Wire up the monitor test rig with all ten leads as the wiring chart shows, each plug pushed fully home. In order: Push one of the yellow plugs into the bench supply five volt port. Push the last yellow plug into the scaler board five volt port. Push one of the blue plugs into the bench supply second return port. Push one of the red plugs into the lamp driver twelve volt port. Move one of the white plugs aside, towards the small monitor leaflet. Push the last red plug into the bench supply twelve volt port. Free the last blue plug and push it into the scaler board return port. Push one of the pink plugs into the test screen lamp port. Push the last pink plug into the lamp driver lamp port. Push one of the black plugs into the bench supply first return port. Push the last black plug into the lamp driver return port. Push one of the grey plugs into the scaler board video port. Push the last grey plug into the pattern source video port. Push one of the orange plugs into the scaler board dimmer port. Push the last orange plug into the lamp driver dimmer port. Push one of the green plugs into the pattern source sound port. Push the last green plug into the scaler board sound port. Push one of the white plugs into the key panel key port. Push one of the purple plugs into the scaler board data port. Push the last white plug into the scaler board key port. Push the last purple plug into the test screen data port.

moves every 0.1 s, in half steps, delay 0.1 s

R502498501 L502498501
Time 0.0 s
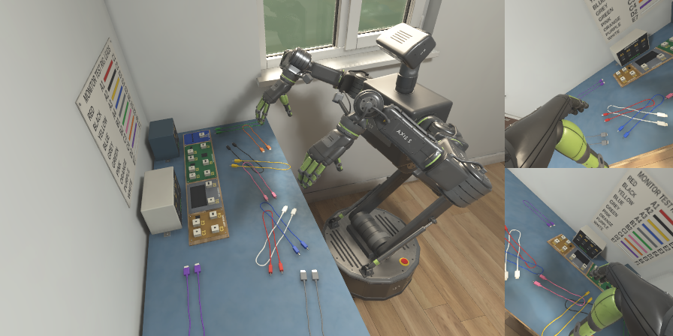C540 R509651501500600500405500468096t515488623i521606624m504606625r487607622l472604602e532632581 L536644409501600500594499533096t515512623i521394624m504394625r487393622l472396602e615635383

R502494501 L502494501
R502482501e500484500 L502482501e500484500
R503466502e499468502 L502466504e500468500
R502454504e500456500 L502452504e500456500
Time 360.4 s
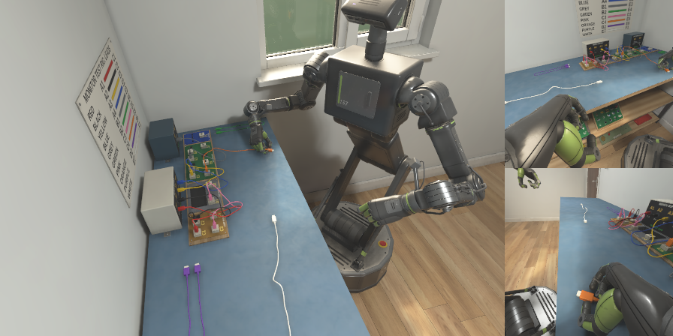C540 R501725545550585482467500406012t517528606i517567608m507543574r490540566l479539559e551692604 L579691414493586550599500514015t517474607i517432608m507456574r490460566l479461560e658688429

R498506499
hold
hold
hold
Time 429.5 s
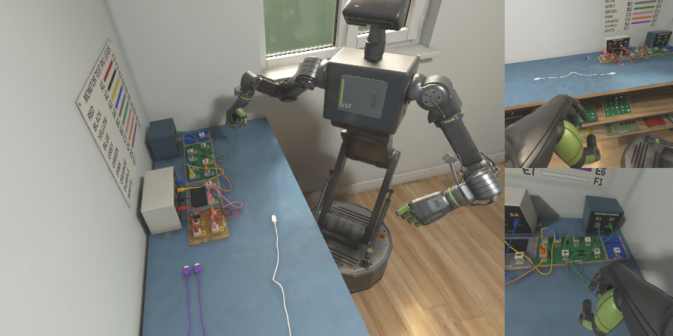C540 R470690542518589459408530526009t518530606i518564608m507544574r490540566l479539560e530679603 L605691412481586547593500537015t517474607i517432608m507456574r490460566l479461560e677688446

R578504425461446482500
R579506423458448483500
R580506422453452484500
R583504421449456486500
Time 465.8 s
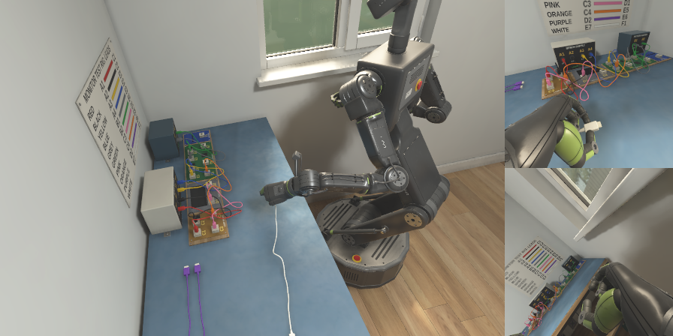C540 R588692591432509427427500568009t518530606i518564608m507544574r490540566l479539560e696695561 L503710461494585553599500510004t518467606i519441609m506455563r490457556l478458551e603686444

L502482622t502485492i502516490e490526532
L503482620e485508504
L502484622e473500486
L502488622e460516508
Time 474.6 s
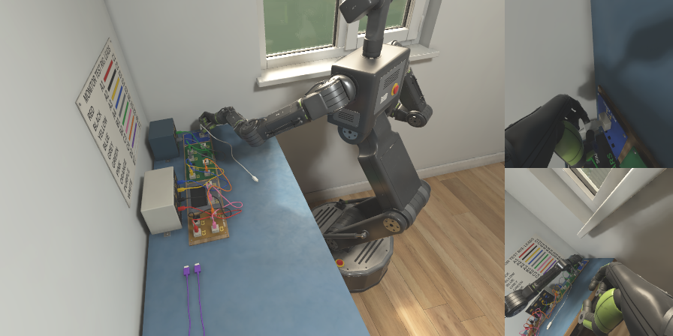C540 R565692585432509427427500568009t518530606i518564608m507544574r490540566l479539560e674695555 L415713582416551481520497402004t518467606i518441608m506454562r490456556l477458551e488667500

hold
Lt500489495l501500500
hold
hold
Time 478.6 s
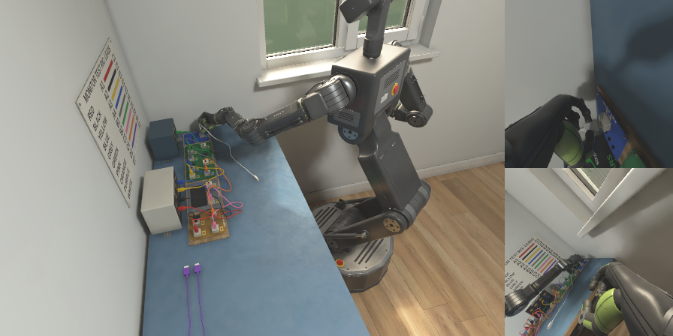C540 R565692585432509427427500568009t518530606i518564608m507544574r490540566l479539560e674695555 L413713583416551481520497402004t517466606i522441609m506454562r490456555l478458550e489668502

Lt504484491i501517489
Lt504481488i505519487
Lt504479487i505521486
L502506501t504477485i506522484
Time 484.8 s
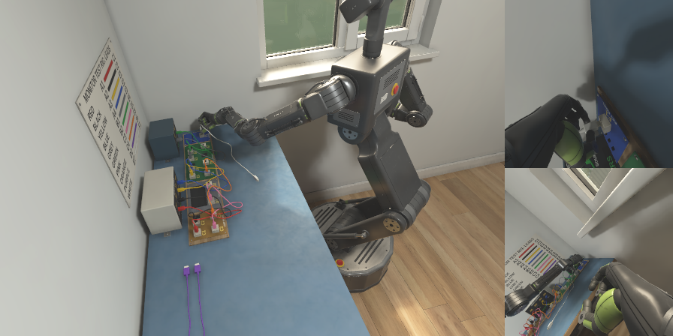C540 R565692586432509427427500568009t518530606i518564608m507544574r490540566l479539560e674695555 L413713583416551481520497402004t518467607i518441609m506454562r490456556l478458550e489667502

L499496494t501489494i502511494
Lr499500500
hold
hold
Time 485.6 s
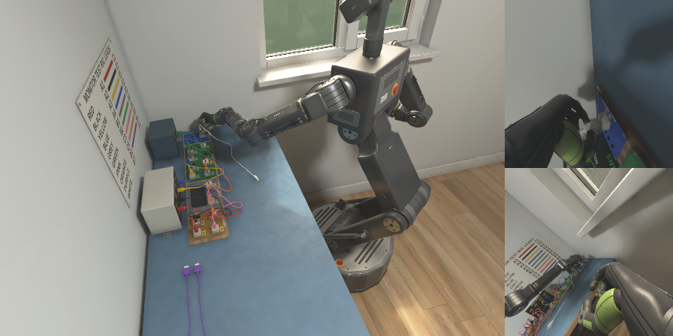C540 R565692585432509427427500568009t518530606i518564608m507544574r490540566l479539560e674695555 L413714582416551481520497402004t519467607i518441609m506454562r489456555l478458550e488667501

L503504500
L503506500t501487493i503512493m500501501
Lt501485491i503514491
Lt502483490i502517489
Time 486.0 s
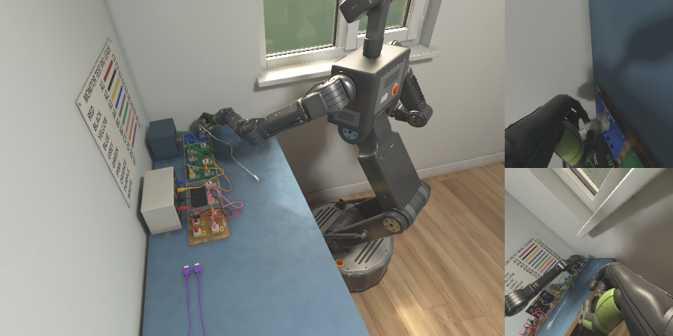C540 R565692585432509427427500568009t518530606i518564608m507544574r490540566l479539560e674695555 L413714582416551481520497402004t518467607i519441609m506455562r489456555l478458550e488667502

Lt503481489i502519487
Lt504479487i504521485
Lt504477485i505522484
Li505522484
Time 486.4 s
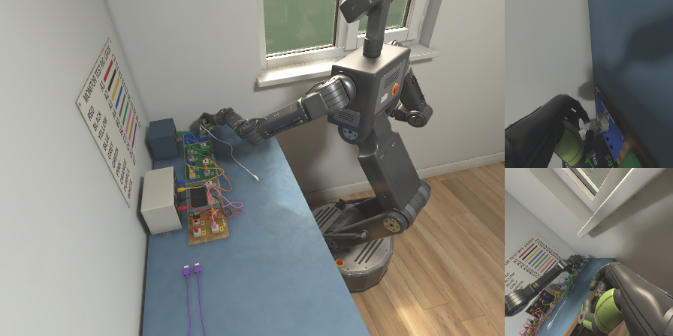C540 R565692585432509427427500568009t518530606i518564608m507544574r490540566l479539560e674695555 L413714582416551481520497402004t518467606i518441609m506455562r489456555l478458550e488667502

hold
L501506498502500501500
L501512498504500501500
L502516497507500500500
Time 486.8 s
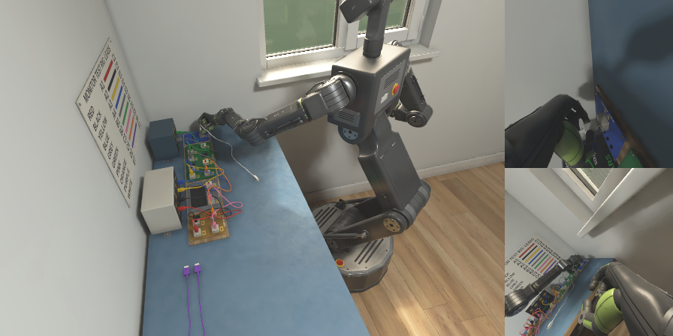C540 R565692585432509427427500568009t518530606i518564608m507544574r490540566l479539560e674695555 L413714582416551482520498402004t518467607i518441608m506455562r489456555l478458550e489668501

L502520497507500500500
hold
hold
hold
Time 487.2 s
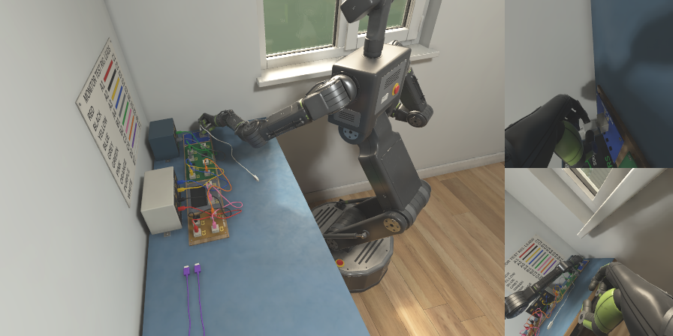C540 R565692585432509427427500568009t518530606i518564608m507544574r490540566l479539560e674695555 L413715582415551484520503402004t517467607i518441609m506455562r489456555l478458550e489669501

L501520498
hold
L500520497496500499500
L501520498
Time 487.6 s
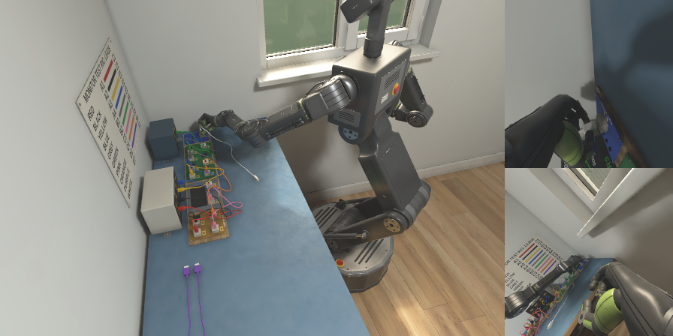C540 R565692585432509427427500568009t518530606i518564608m507544574r490540566l479539560e674695555 L413715583415551484520503402004t517467607i518441609m506455562r489456555l478458550e489669501

hold
hold
L503516500
L504514501
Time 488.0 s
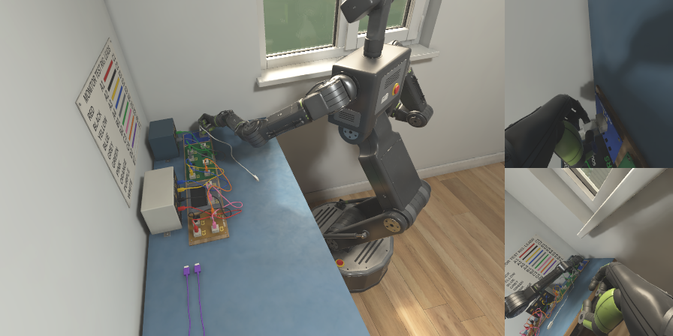C540 R565692585432509427427500568009t518530606i518564608m507544574r490540566l479539560e674695555 L413715583415550484520502402004t517467607i518441609m506455562r489456555l478458550e489669501

hold
L506516499
L506520499
L506524499
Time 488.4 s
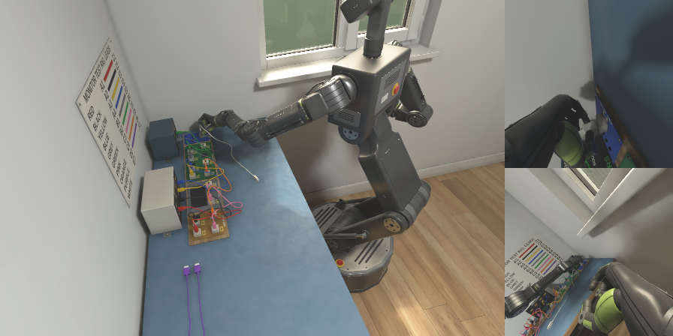C540 R565692585432509427427500568009t518530606i518564608m507544574r490540566l479539560e674695555 L413715583415550484520501402004t517467607i518441609m506455562r489456555l478458550e489669501

hold
hold
hold
hold
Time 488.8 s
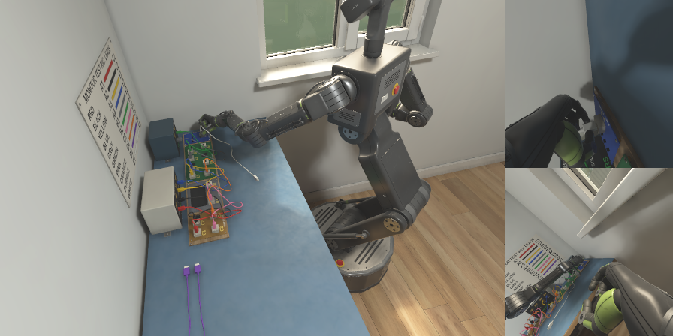C540 R565692585432509427427500568009t518530606i518564608m507544574r490540566l479539560e674695555 L413716583415550484520501402003t516467606i518441609m506455562r489456555l478458550e490669502

hold
L504518498
L503516500497500498500
L504510501492500497500
L503504502491500496500
L503498502488500496500
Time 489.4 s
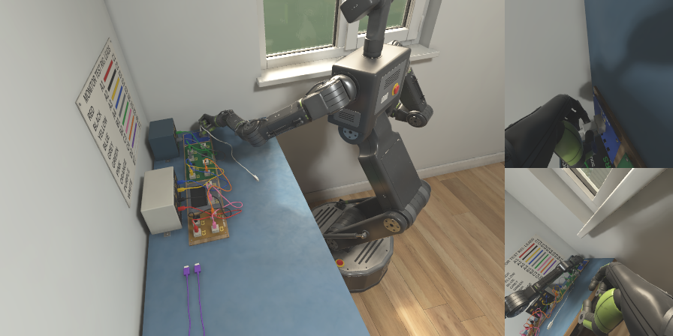C540 R565692585432509427427500568009t518530606i518564608m507544574r490540566l479539560e674695555 L413716583416551482520498402003t517467607i518441609m506455562r489456555l478458550e489669502

L503494502485500497500
L503494502
L503494502496500499500t504478485i505521485
Lt503480487i504519487
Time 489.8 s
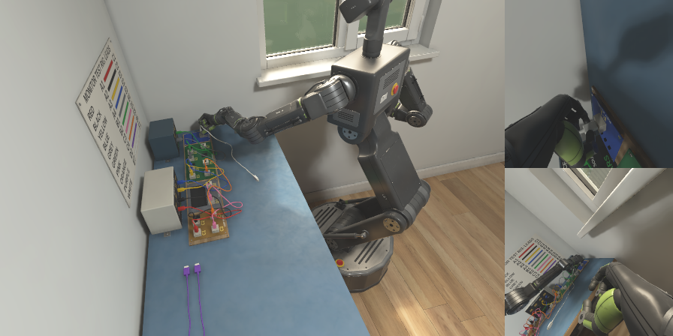C540 R565692585432509427427500568009t518530606i518564608m507544574r490540566l479539560e674695555 L413716583417551478520490402004t518467607i518441609m506455562r489456555l478458550e488666504

Lt502484490i503515490m500499500
Lt502484490
L504494501t502483489i503516489
L506492499t502481488i503519487
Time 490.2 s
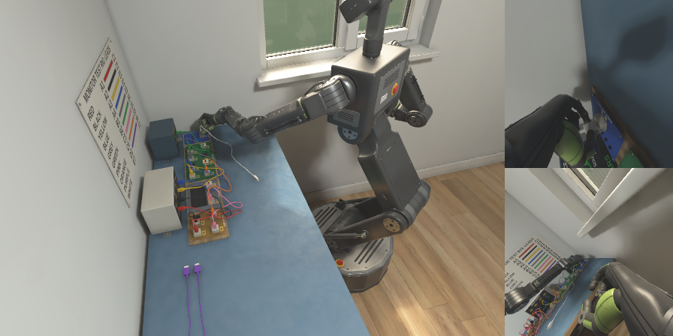C540 R565692585432509427427500568009t518530606i518564608m507544574r490540566l479539560e674695555 L413716583417551478520490402004t519467607i519441609m506454562r489456555l478458550e488666504

Lt502478486i503521485
Lt503476485i505522484
Li505522484
Lt503477484
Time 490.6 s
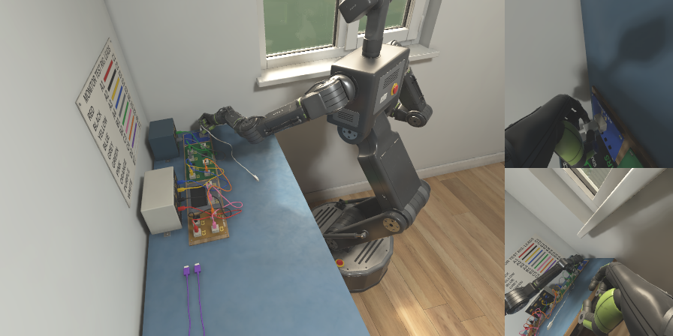C540 R565692585432509427427500568009t518530606i518564608m507544574r490540566l479539560e674695555 L413716583417551478520490402004t519467607i518441609m506454562r489456555l478458550e488666504

L503492500502500501500
L503496500508500503500
L504502498513500502500
L504508498513500502500t502478485i505521485
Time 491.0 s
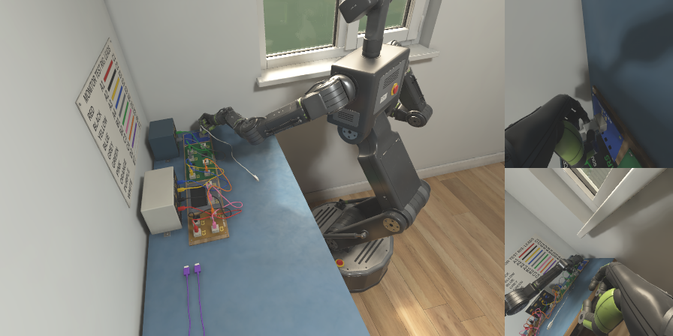C540 R565692585432509427427500568009t518530606i518564608m507544574r490540566l479539560e674695555 L413715583416551481520495402004t519467607i518441609m506454562r489456555l478458550e489667502

L504512498510500503500t502482489i504518489
Lt502480487i504520487
L504512498503500500500t503478485i505521485
Lt503477484i505522483
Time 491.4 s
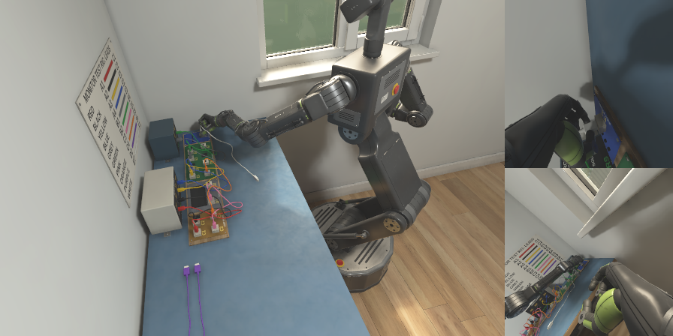C540 R565692585432509427427500568009t518530606i518564608m507544574r490540566l479539560e673695555 L413716583415550483519500402004t518467607i518441609m506454562r489456555l478458550e489669501

hold
L504510498
L503506500
L501502498498498499500
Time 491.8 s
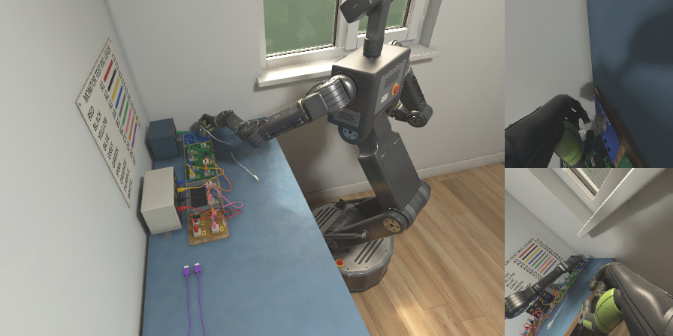C540 R565692585432509427427500568009t518530606i518564608m507544574r490540566l479539560e674695555 L413716583415551484519501402004t517467607i518441609m506454562r489456555l478458550e489669501

L501500498
L500498497
hold
Lt503478486i504521485
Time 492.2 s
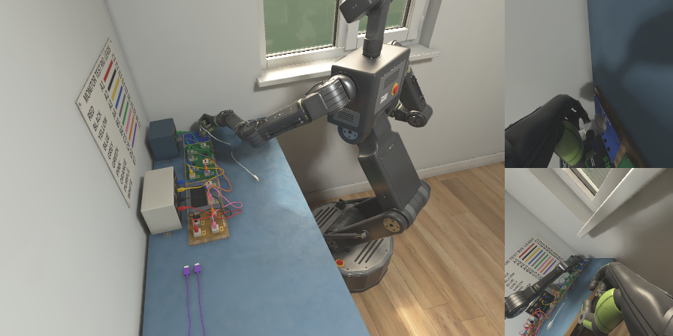C540 R565692585432509427427500568009t518530606i518564608m507544574r490540566l479539560e674695555 L413716583416551483520501402004t518467607i518441609m506454562r489456555l478458550e489669501

Lt502482489i503517488m500500499
Lt502487492i503514492r500499499
Lt501492495i501509495r500500499
Lt501497499i501503499r500500499
Lt500501500i500499500m500500501r500501500
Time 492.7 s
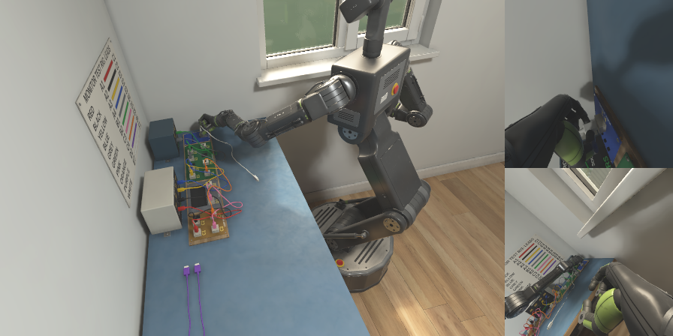C540 R565692585432509427427500568009t518530606i518564608m507544574r490540566l479539560e674695555 L413716582416551483520500402004t518467607i518441609m506454561r489456555l478458550e489669501

Lt500503501i500497500
L500498500t500505500i500495500
Lt500507501i500493499m500501505r500501504l500501501
Lt499503499i499495499m500501506r501503505l500501504
Lt499500499i499498499m500500506r500502507l501502507
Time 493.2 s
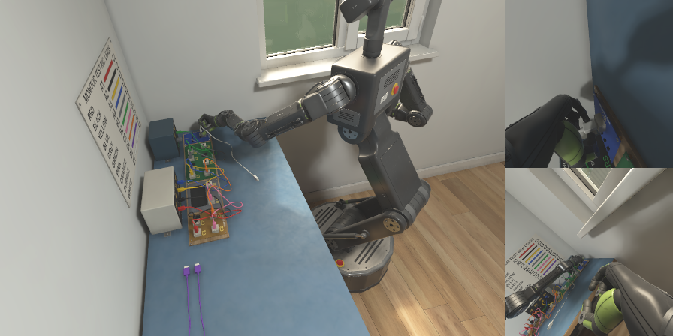C540 R565692585432509427427500568009t518530606i518564608m507544574r490540566l479539560e674695555 L413716582416551483520500402012t518472607i518435609m506455564r490457556l478458550e489669501

L503496500m500500506r500501503l501501504
Li500501500m500501505r500500502
Lm500501504r500500502l500500502
L503496500
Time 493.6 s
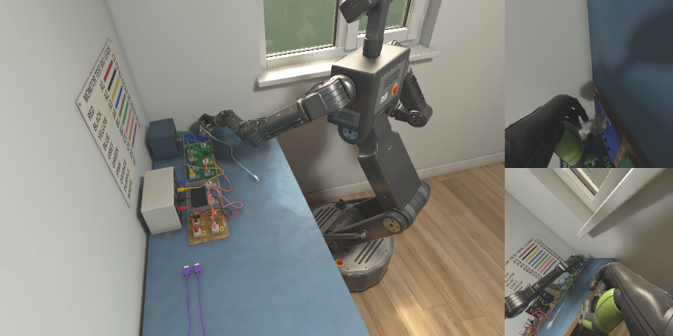C540 R565692585432509427427500568009t518530606i518564608m507544574r490540566l479539560e674695555 L413716582416551483520501402013t517473606i517433608m506456572r490460562l478460556e489669501

L504496501r500500502
L509492501r500500502l500500501
L516488502r500500502
L525480503
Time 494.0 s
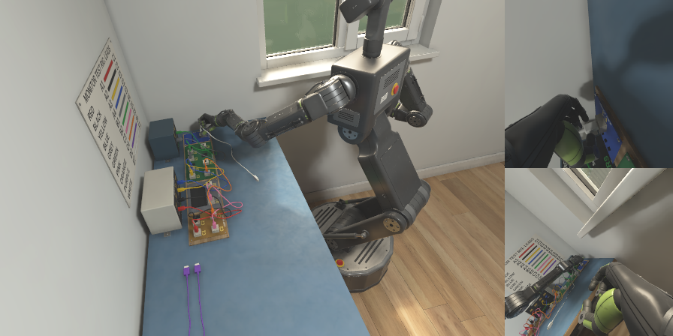C540 R565692585432509427427500568009t518530606i518564608m507544574r490540566l479539560e674695555 L414715583416551483520500402012t517472606i517434608m506456574r490460565l478460558e489669500

L528478505r500500501l501501501
L519484504
hold
hold
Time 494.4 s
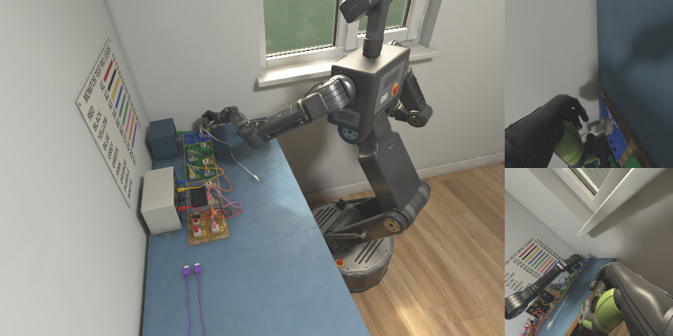C540 R565692585432509427427500568009t518530606i518564608m507544574r490540566l479539560e674695555 L419712584416551483520501402012t517472606i517434608m506456574r490460566l479461559e489669499

hold
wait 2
L503496502
hold
hold
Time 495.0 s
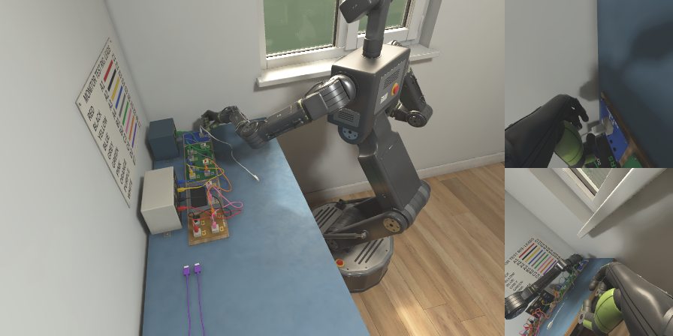C540 R565692585432509427427500568009t518530606i518564608m507544574r490540566l479539560e674695555 L419712584416551483520501402012t517472606i517434608m506456574r490460566l479461559e489669499

hold
L520488502
L541478507e495494489
L555470509
L559464510
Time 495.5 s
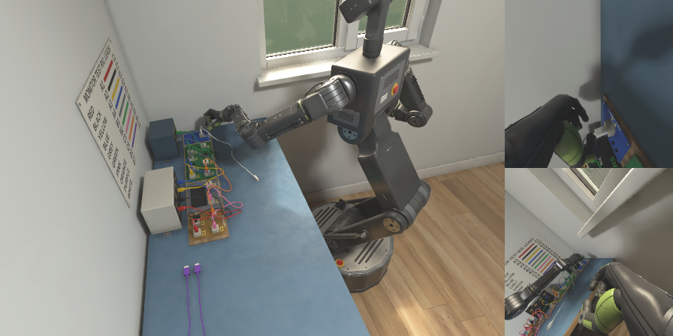C540 R565692585432509427427500568009t518530606i518564608m507544574r490540566l479539560e674695555 L424709585416551483520501402012t517472606i517434608m506456574r490460566l479461559e488668497

L562462510
L560460506
L558458504
L555458502
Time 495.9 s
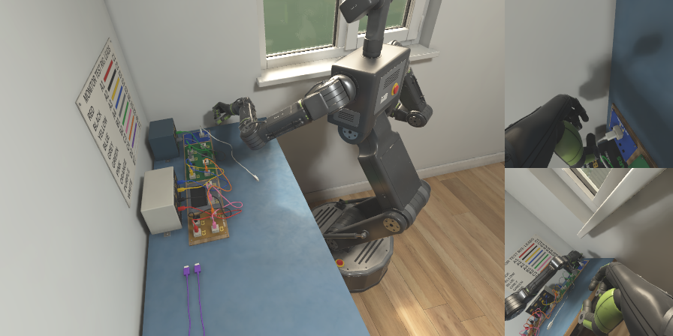C540 R565692585432509427427500568009t518530606i518564608m507544574r490540566l479539560e674695555 L435702587416551483520501402012t517472606i517434608m506456574r490460566l479461559e488668496

L548464502
L536472501
L520484502
hold
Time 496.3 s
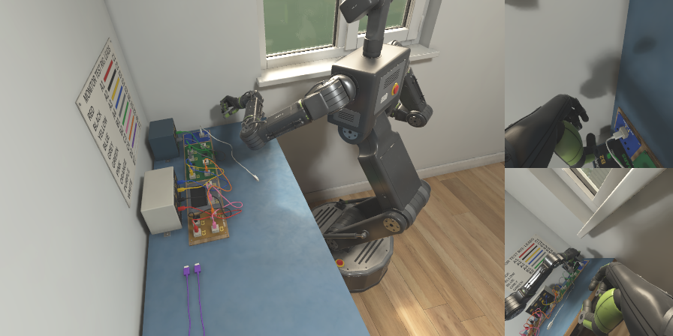C540 R565692585432509427427500568009t518530606i518564608m507544574r490540566l479539560e674695555 L445695587416551483520501402012t517472606i517434608m506456574r490460566l479461559e488668496

hold
hold
hold
L501496498 B499501500
B494504500
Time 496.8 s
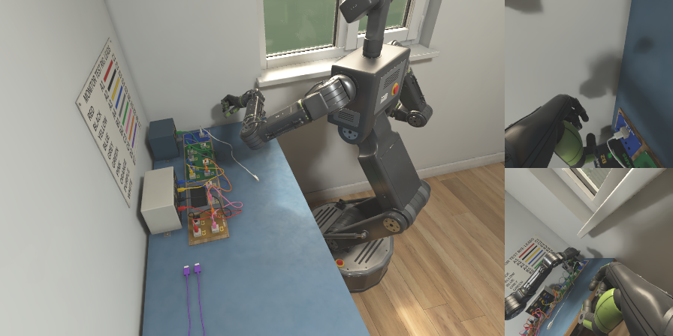C540 R565692585432509427427500568009t518530606i518564608m507544574r490540566l479539560e674695555 L446694587416551483520500402012t517472606i517434608m506456574r490460566l479461559e488668496

B485511500
B473520500
B463527501
B456532501
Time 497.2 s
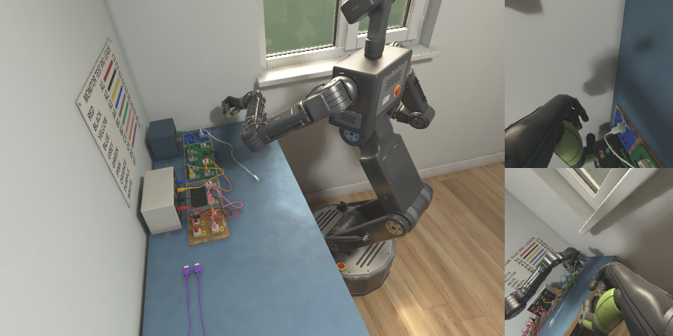C540 R567692577432508427427500568009t518530606i518564608m507544574r490540566l479539560e676695542 L448694578416551482520500402012t517472606i517434608m506456574r490460566l479461559e490667483

B452535501
B450537500
B451536500
B455533500
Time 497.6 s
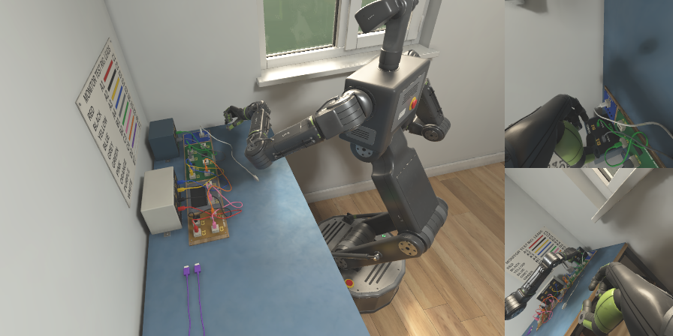C540 R571692553432509427427500568009t518530606i518564608m507544574r490540566l479539560e680695523 L452694554416551483521501402012t517472606i517434608m506456574r490460566l479461559e494668464

B462528501
B471521501
B481514500
hold
